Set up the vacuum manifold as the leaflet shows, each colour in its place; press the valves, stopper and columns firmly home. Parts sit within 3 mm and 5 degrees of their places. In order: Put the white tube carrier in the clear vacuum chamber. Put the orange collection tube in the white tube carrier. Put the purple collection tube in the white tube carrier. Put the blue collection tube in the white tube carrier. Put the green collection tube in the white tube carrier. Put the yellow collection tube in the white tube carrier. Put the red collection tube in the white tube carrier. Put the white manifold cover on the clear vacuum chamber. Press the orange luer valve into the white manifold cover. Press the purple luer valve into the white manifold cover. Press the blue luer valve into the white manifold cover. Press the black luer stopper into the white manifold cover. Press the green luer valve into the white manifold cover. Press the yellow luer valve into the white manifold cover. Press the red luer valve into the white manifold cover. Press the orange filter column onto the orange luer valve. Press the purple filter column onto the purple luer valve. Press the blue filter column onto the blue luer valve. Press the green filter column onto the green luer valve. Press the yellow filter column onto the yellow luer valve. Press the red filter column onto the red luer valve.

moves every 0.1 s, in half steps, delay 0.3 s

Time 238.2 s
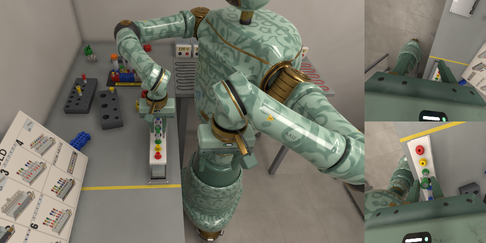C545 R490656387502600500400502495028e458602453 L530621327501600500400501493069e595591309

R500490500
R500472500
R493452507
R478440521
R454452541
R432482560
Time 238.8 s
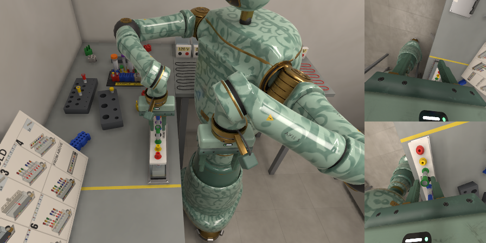C545 R490651387502600500400502495028e458598453 L530621326501600501400501493069e595591309

R418502572
R416510576
R416510576
R417510574
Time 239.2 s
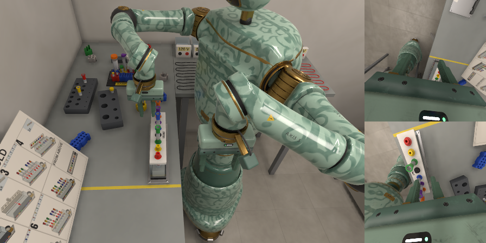C545 R476645398502600499400502495028e453594467 L530621327501600501400501493069e595591309

R416510573e492510582
R417510574
R416512576501498503500
R416512576
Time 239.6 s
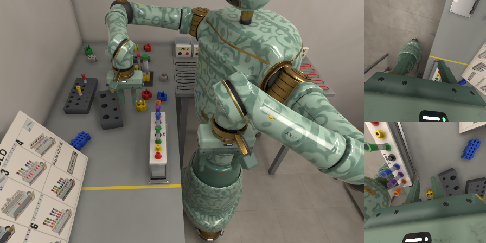C545 R458647414502600499400502495028e449595486 L530621327501600501400501493069e595591309

R419512575
R417514574
R417514574
R419516575
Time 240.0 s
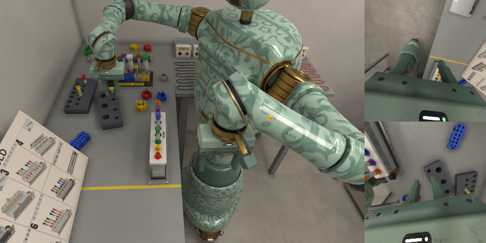C545 R439650429501600499400501494028e450596502 L530621327501600501400501493069e595591309

R420516576
R419518575
R419518575
R419520575
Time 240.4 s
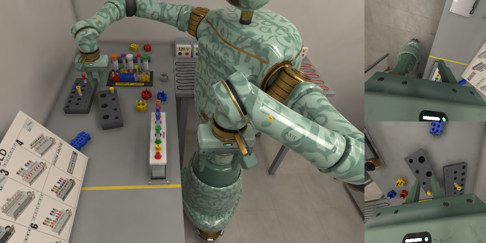C545 R421654445501600498400501494028e452597511 L530621327501600501400501493069e595591309

R419520575
R420518574500500500500
R426524568
R437534556
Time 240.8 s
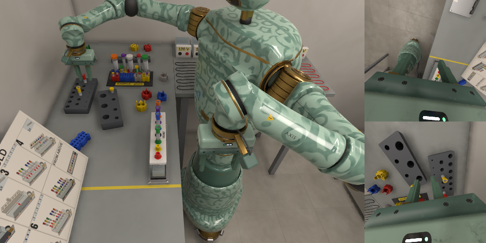C545 R403658460501600498400501494028e453599514 L530621327501600500400501493069e595591309

R459548535
R480570515
R497570501
R501554498
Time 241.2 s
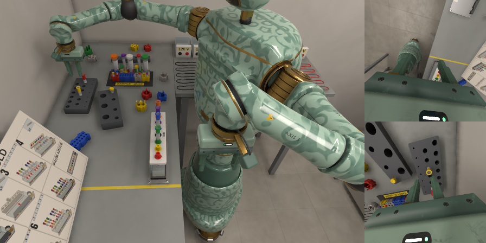C545 R390665472502600498400501494028e451603510 L530621327501600500400501493069e595591309

R501530498
hold
hold
hold
